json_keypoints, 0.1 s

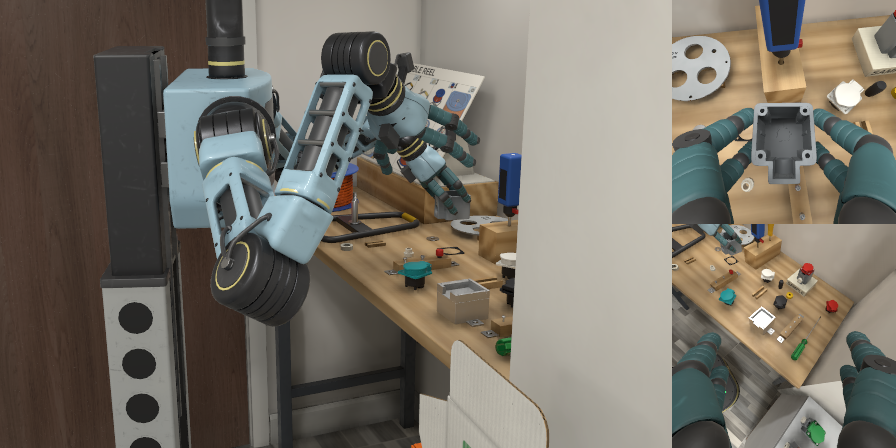R 353 -240 336, 52 53 -67, 81 -56 19, 112, tips 19 -66 131, 19 66 131, -19 66 131, -19 -66 131. L 494 248 139, 62 11 -78, 17 -99 0, 48, tips 19 32 131, 19 -32 131, -19 -32 131, -19 32 131. Base. Camera 144 -1435 575, 6 96 -28, 100 -6 -1
{"right": {"points": [290.5, -304.3, 415.7, 299.7, -203.7, 323.3, 406.3, -276.9, 348.1], "thumb": [18.6, -65.9, 131.2], "index": [18.6, 65.7, 131.2], "middle": [-18.6, 65.7, 131.2], "ring": [-18.6, -65.7, 131.2]}, "left": {"points": [420.1, 235.4, 232.9, 500.0, 214.7, 139.4, 488.7, 281.6, 139.5], "thumb": [18.6, 31.6, 130.6], "index": [18.6, -32.5, 131.0], "middle": [-18.6, -32.1, 130.9], "ring": [-18.6, 32.0, 130.9]}, "base": [0.0, 0.0, 0.000]}

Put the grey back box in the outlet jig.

{"right": {"points": [290.3, -304.6, 415.5, 299.6, -203.9, 323.3, 406.3, -277.0, 348.2]}, "left": {"points": [409.8, 162.1, 239.4, 489.3, 150.2, 146.5, 479.4, 202.1, 146.3], "thumb": [18.6, 22.5, 128.9], "index": [18.6, -18.3, 128.0], "middle": [-18.6, -17.9, 128.0], "ring": [-18.6, 17.8, 127.9]}, "base": [-0.1, 0.0, 0.000]}
